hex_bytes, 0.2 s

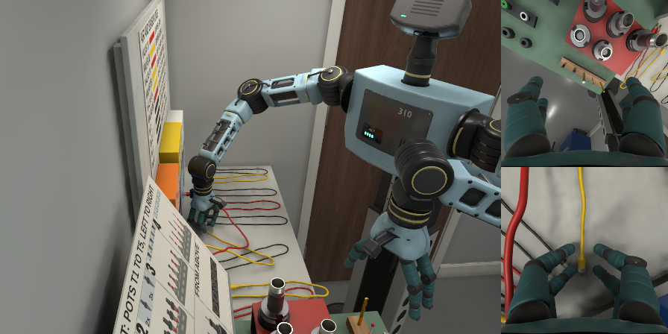R -116 809 1012, 2 100 -1, -55 0 -83, 25, tips 19 -21 131, 19 20 131, -19 21 131, -19 -21 131. L 257 471 459, 0 100 0, -60 0 80, 112, tips 19 66 131, 19 -66 131, -19 -66 131, -19 66 131. Base. Camera 1646, 3 49 87, 100 -5 0

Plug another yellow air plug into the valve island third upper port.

7F98198B67F57E4821C69800800800800800800800800800800800800804800802800800800000800800800800800800800800800800800800800800800
